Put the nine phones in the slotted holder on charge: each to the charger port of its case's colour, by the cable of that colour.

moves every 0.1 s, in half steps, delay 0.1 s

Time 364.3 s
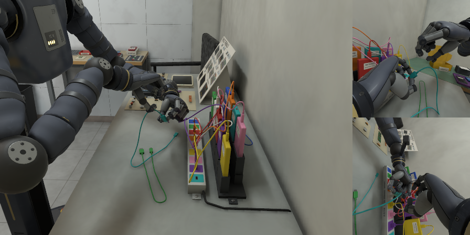C526 R489581442558582503544466583012t517527606i517567608m506543575r490540566l479539559e435565343 L492597444466548419432547556004t518467606i519441608m506455562r490457556l478458551e433579547

R513540513502498504500i500495500
R509544516502496502500i500497500
R503538514t500501500
R501526510500500500500t500499500i500497499m500500499
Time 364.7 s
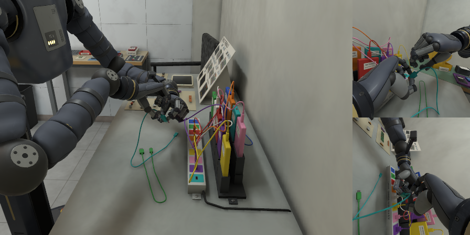C526 R491590445557582505543466584006t517532606i518562608m506543575r490540566l479539559e433568345 L492597444466548419432547556004t518467606i519441608m506455562r490457556l478458551e433579547

R498514506t501505497i502492496m500500498r500500497l500500498e502502504
Rt500501500i500500499m500501500r500500499l500500501e506498500
Ri500502501r500500501l500500501 L500500500498500500500
Ri499504502
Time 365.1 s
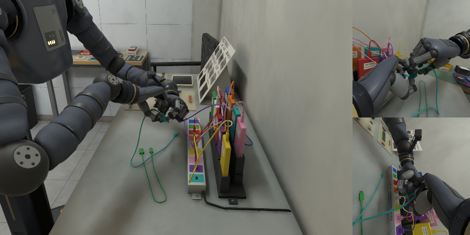C526 R491592446556582504543466584003t518533606i518560607m506544574r490540565l479539559e434569346 L492597444466548419432547556004t518467606i519441608m506455562r490457556l478458551e433580547

Rr500500501
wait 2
Rt500501500i500499500
Rt500505500i500495500
hold
Ri501495500
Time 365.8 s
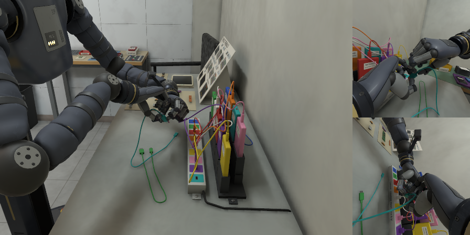C526 R491591446556582504543466584001t517535606i518559608m506544574r490540566l479539560e434569346 L492597444466547419432547556004t518467606i519441608m506455562r490457556l478458551e433580547

R502500500t500497500i501495500
Ri501495500
Ri500495500
Ri500495499
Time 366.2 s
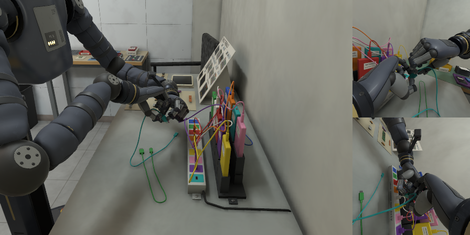C526 R491591446556582504543466584000t517534607i519553608m506544574r490540566l479539560e434569346 L492597444466547419432547556004t518467606i519441608m506455562r490457556l478458551e433580547

Rt501506497i501495497r500500499l500500499
Rt502517491i503487490m500500497r500500497l500500497
Rt503525485i505481483
Rt503525484i505479482m500500497r500500497l501500497
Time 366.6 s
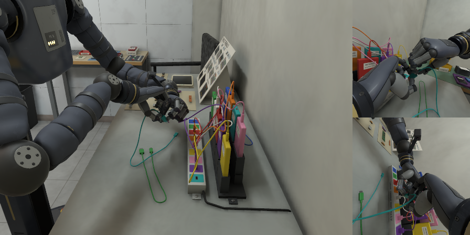C526 R491591446556582504543466584000t518536606i519551608m506544572r490540564l479539558e434569346 L492597444466547419432547556004t518467606i519441608m506455562r490457556l478458551e433580547

Ri505478481m500500497r500500497l501501498
Rt503521487i505481484m500500497r500500497l501501498
Rt503517490i504484487m500500497r500500497l500500498
Rt502512493i503487491m500500497r500500497l500500498
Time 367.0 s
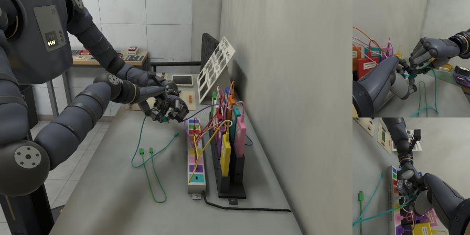C526 R491591446556582505543466584000t517537606i519552609m506544569r490540561l479540555e434569346 L492597444466547419432547556004t518467606i519441608m506455562r490457556l478458551e433580547

Rm500500497l500500498
Rm500500497r500501497l500501498 Lt501490496i501510495
Rt502513493m500500497l500501498 Lt501489495i501511494
Rm500500497 L498498500t501492498i501508497m500500501r500500501l500500501
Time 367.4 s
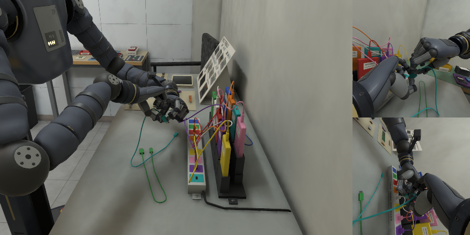C526 R491591446556582504543466584000t517536606i519552609m506544565r490541558l479541552e434569346 L492597444466547419432547556004t517467607i518441609m506455562r490457556l478458551e433580547

Rm500501498r499501499l500501499 Lt499504506i499494506m500501505r501503503l501501504
L500498502t497519512i498481510m500499508r501503506l501502506
Rr500502499 L502498506t498524511i497475510m500501509r500501505l501502506
R501502488 L511496517t497521507i498479506m500501507r500500504
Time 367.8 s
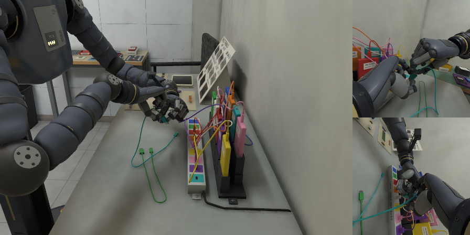C526 R491592446556582504543466584000t517537606i519551609m507545562r490542556l478542551e434569346 L492596444466547419432547556022t515478616i516428617m506455569r491460560l479460556e433580548

R508506466 L520492533l500501503
R513512445504510506500 L528486545r500500502l500500502e509482520
R518514431509526514500 L531484552r500500502l500500501e511478521
R520516429513540519500 L533482554508502494500r500500502
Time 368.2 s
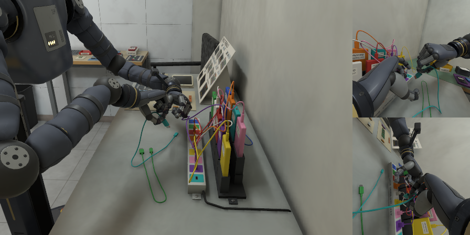C526 R493593437554584503548466580000t517537606i519551609m507545562r490543556l478542551e429566339 L497594452467547419432547556044t513494621i515413621m506457574r490460564l479461559e434577551

R520514431515548523500 L531480554517504487500t501500500r500500502
R521514435515552527500t502514492i503487490 L523478559527506481500t502500499
R521512437515554527500 L513478563537508474500
R519512439515554527500t502516491i503484489 L501480564540508470500t501500500
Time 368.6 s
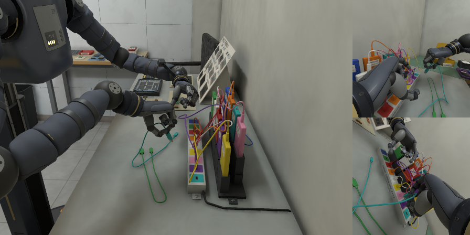C526 R497597422538593497579470554000t517537606i519552609m507545562r490543556l478542551e424567338 L503591464470562428439545565044t515494620i515413621m506457574r490460566l479461559e438567560

R519512439515554525500t502515491i503485489r499501500 L491482563542508468500
R527516439515552525500t502513493i503487491e506504506 L481486561542510468500
R541524440515552525500i503486490 L475488559542510468500
R554528455511540521500i503488491 L473490557539508472500e481436549
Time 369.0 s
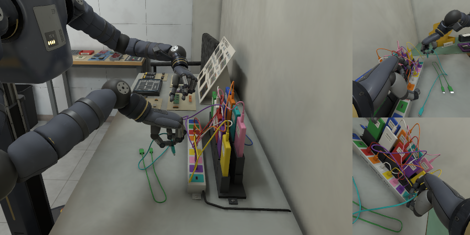C526 R501600409518598498597483516000t517536606i519551609m507545562r490543556l478542551e425568340 L501588479484587453453535581044t515494620i515413621m506457574r490460566l479461559e436554571

R559532479507524512500 L475490553533506476500
R556530493502510504500 L478494545525506483500
R544526498i503487490 L482496535517504489500
R530522498500500500500i503487491 L489498521510502493500
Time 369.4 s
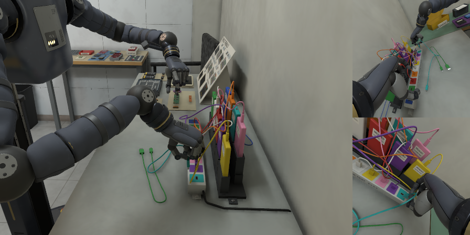C526 R513607405509600500600491499000t517537606i519551609m507545562r490543556l478542551e430571345 L496587490497596474462523589044t515494620i515413621m506457574r490460566l479461559e432544579

R518518499i503488491 L496498508
R512512501
R506506500 L500500500
R502502500
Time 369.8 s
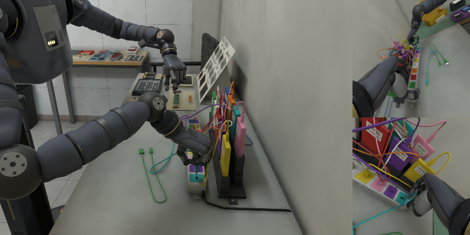C526 R517611405509600500600491500000t517537606i519552609m507545562r490543556l478542551e431571346 L496587492499597476462522590044t515494620i515413621m506457574r490460566l479461559e431543579

hold
R500500500
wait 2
R500504500498504504500
R502512502497508510500
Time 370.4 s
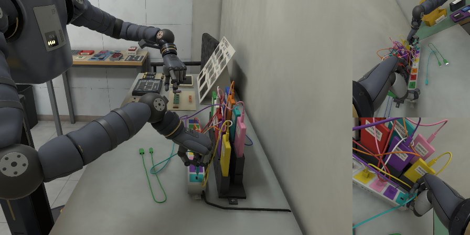C526 R517611405509600500600491499000t517537606i519552609m507545562r490543556l478542551e431572347 L496587492499597476462522590044t515494620i515413621m506457574r490460566l479461559e431543579

R502516502497508512500
R500514502
R500512500
R498510500
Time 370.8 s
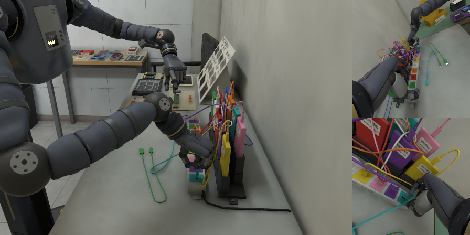C526 R517614405503600498600497495000t517537606i519552609m507545562r490543556l478542551e433572350 L496587492499597476462522590044t515494620i515413621m506457574r490460566l479461559e431543579

R498510500
R498514500t502514493i503487491
R498514500t502516491i503484489
Rt503518489i504482487
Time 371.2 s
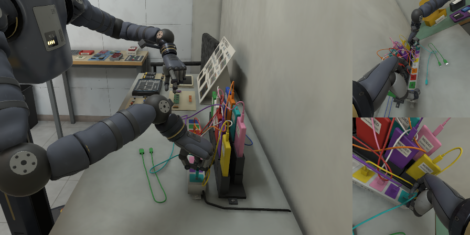C526 R517615405504600498600496495000t517537606i519552608m507545562r490543556l478542551e433573350 L495587492499597476462522590044t515494620i515413621m506457574r490460566l479461559e431543579

Rt503521487i504481485
Rt504523485i505479483
Rt504525483i505477481
R498512498
R498518498
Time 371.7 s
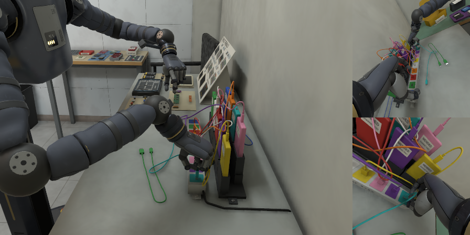C526 R517615405504600498600496495000t517537606i519552608m507545562r490543556l478542551e433573350 L495587492499597476462522590044t515494620i515413621m506457574r490460566l479461559e431543579

R496522498
R496526498
R496530498
R494532498
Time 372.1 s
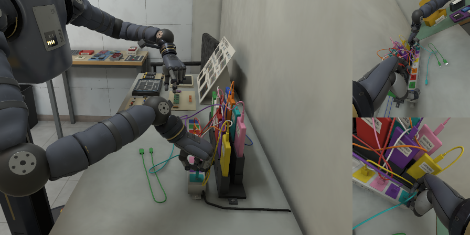C526 R517616405504600499600495495000t517537606i519552608m507545562r490543556l478542551e432573350 L495586492499597476462522590044t515494620i515413621m506457574r490460566l479461559e431543579

R496528498
hold
hold
R496524500t504524484i505478482 L508512492502490502500t500498496i500505492
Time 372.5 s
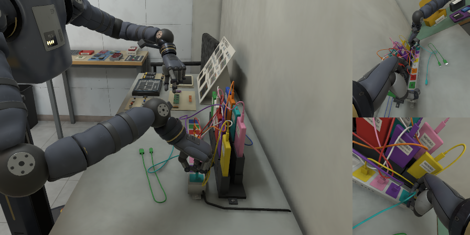C526 R517617405505600499600495495000t517537606i519552608m507545562r490543556l478542551e432573350 L495586492500597476462522590044t515494620i515413621m506457574r490460566l479461559e431543579

R496520500t503516491i503486489m500499503r500498502l500499501 L511524481504476504500t501489488i501512487
Rt502503499i500502497m500499504r500499503l501498505 L513534475506462506500t501488487i501511489
R496518500t501492502i498513500m500499510r500498508l500499505 L511538475508450508500t501490490i502510494
R498514500t501490503i498514501m500499506r500498507l500499504 L509540478510442507500t501492496i501508498
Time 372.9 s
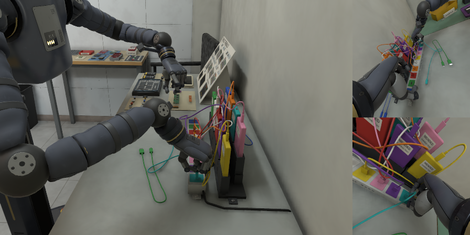C526 R516617405504600498600496495000t517538604i519555605m507544568r490542560l478540555e432574350 L497593488501598481440516578025t516481607i516426608m506457574r490460566l479461559e432547578

R500506500t501487505i498514502m500500503r500499505 L509540480512438507500t501489499i501511500
R498494500t501489504i499505501m500500502l501500502 L509542483512436505500i501505500
R496482496t501491503i500500501m500500503r500500502e506490492 L509540485512434505500i501505500
R496464492t500500499i500498500l501500502e505484486 L507542488512434505500t500499500i500501500
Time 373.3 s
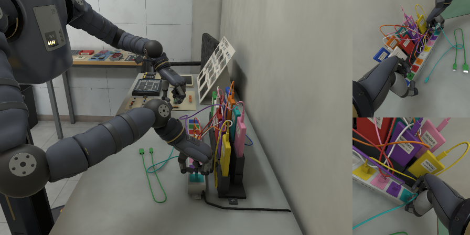C526 R516617405503600498600497495015t517525608i517568608m507543572r490541565l478540557e432573349 L498601485502599489414508550011t517471606i518435608m506457574r490460566l479461559e433560569

R491454488t500503499e503482482 L505544488512434507500t500502499i501506498m500500499r500500499l500500499
R485446485e499480478 L505544488510442507500t500501500i500501500m500499500r499500500l501500500
R477442481l500499501e495480472 L505544488510452505500t500498499i500503499
R467442484500502494500t500501500e482482467 L503540490508468504500t501490497i501508497m500500498r500500498l500500498
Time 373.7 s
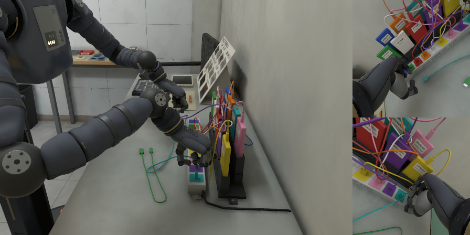C526 R514606402503600498600497495012t518527607i517566608m507543574r490540566l479540559e432569344 L500610483501600497400501508009t517471606i518439607m506456574r490460566l479461559e435573555

R455442486499502486500 L502536492504482502500t500499500i500501500m500501500r501500500l500500501
R447436485501500478500 L502526496502492500500t500501501i499496501m500500501r500500501l500500501
R443434479501500472500 L500518498i499494502
R448446469501500474500 Lt500501501
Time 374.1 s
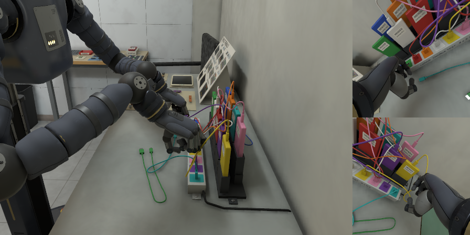C526 R505593398516599498599484495012t517528607i517566608m507543574r490540566l478539560e423565335 L500616481500600499400500496006t517468606i518439607m507457574r490460566l479461560e435577550

R460462462501500480500 L500502498
R478484463499500486500
R490500470500500492500
R497504482
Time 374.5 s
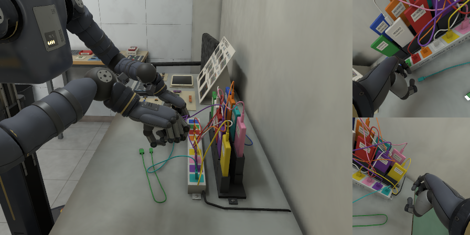C526 R498586391529596498595471494012t517528607i517566608m507543574r490540566l478539560e412558327 L500617481500600499400500496007t517469606i518437607m507456574r490460566l479461560e435577550

R500502494
L500500502
hold
hold
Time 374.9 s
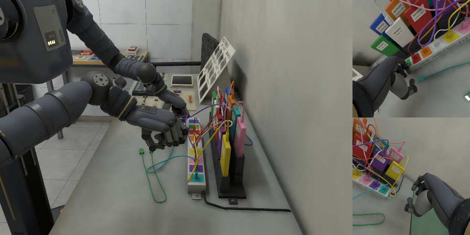C526 R498587390530595498595470494012t517528607i517566608m507543574r490540566l478539560e412558326 L500617481500600500400500496007t517469606i518437607m507456574r490460566l479461560e435577550

hold
hold
hold
hold
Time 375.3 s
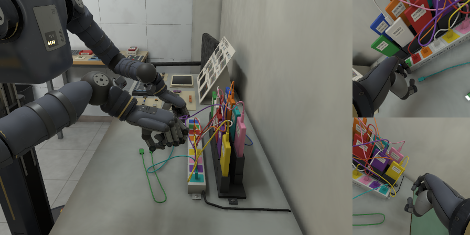C526 R498587390530595498595470494012t517528607i517566608m507543574r490540566l478539560e412558327 L500617481500600500400500496007t517469606i518437607m507456574r490460566l479461560e435577550

L500514500
L500530500502498500500
L498546500
L498554500500498500500
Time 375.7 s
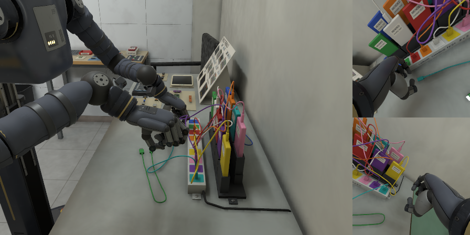C526 R498587390530595498595470494012t517528607i517566608m507543574r490540566l478539560e412558327 L500621481500600500400500495007t517469606i518437607m507456574r490460566l479461560e433578549

L498548500
L498536500
L500526502
L502526502
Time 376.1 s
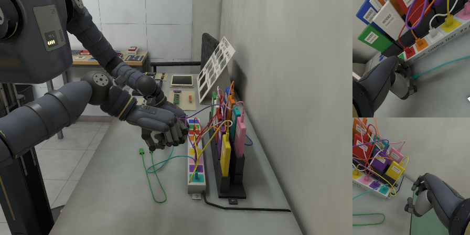C526 R497587390530595498595470494012t517528607i517566608m507543574r490540566l478539560e412558327 L500629481501600500400501495007t517469606i518438607m507456574r490460566l479461560e431580548

Li500499501
hold
hold
hold
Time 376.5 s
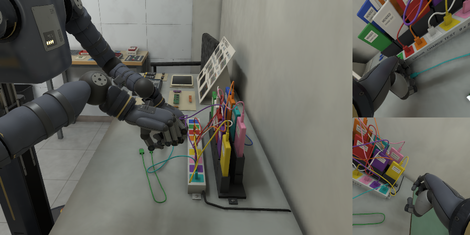C526 R497587390530595498595470494012t517528607i517566608m507543574r490540566l478539560e412558327 L500630481504600500400504494007t517469606i518438608m507456574r490460566l479461560e430580549

L502518504i500498500
L500518504
L496518502
L494516502
L492516502
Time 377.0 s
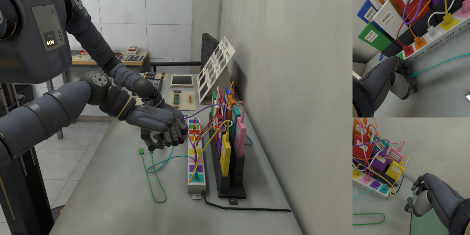C526 R497587389530595498595470494012t517528607i517566608m507543574r490540566l478539560e412558327 L499630481504600500400504495008t517469606i518436607m507456574r490460566l479461560e429580549

L490516503
Li500501502
Li500502502
L494514502
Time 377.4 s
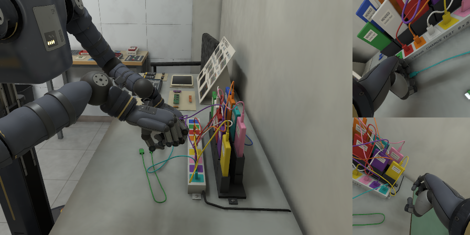C526 R498587389530595498595470494012t517528607i517566608m507543574r490540566l478539560e412558327 L499630481503600500400503495009t517469606i518435607m507456574r490460566l479461560e429580549

Li500503503
Li500502501
hold
L500500500
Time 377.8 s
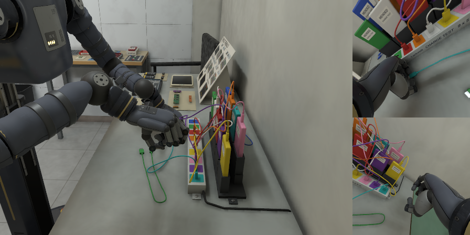C526 R498587390530595498595470494012t517528607i517566608m507543574r490540566l478539560e412558327 L498631481501600500400501495007t518469606i518438608m507456574r490460566l479461560e429580549

L504494500
L504488500
L504484500
Li500500499
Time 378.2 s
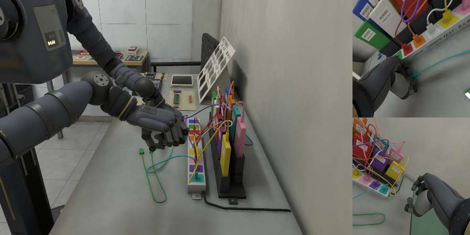C526 R498587390530595498595470494012t517528607i517566608m507543574r490540566l478539560e412558327 L498630481500600500400500495007t518469606i518438609m507456574r490460566l479461560e430580549

L500496500
hold
hold
L498506502500494500500
L498512502500490500500
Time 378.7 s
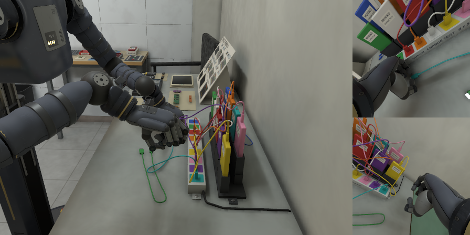C526 R498587390530595498595470494012t517528607i517566608m507543574r490540566l478539560e412558327 L499629481500600500400500493007t517469606i518438608m507456574r490460566l479461560e430580548

L496510500
L494506500
L494506500
L494508500
